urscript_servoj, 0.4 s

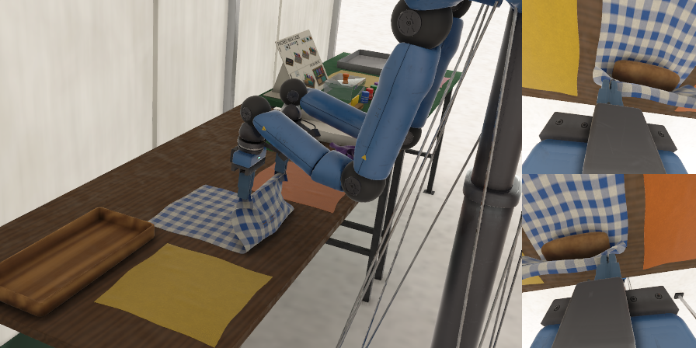R joints -18 3 109 -1 -108 22, 440 -102 953, 7 0 -100, -7 -100 0, 3. L joints -16 5 106 -1 -107 12, 460 110 953, 7 -1 -100, -7 -100 0, 3. Torso joints 790. Base. Camera -81 1452 1632, 32 -86 -40, -92 -38 7
servoj([-0.3189, 0.0459, 1.9007, -0.0245, -1.8808, 0.3775]) # right
rq_move(248) # right
servoj([-0.2777, 0.0912, 1.8458, -0.0136, -1.8711, 0.2080]) # left
rq_move(248) # left
set_torso([0.790])
set_base([0.000, 0.000, 0.0000])

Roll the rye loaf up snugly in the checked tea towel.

servoj([-0.2482, 0.2586, 1.5250, 0.0447, -1.9237, 0.3270]) # right
rq_move(239) # right
servoj([-0.2378, 0.3140, 1.4455, 0.0277, -1.9036, 0.1799]) # left
rq_move(241) # left
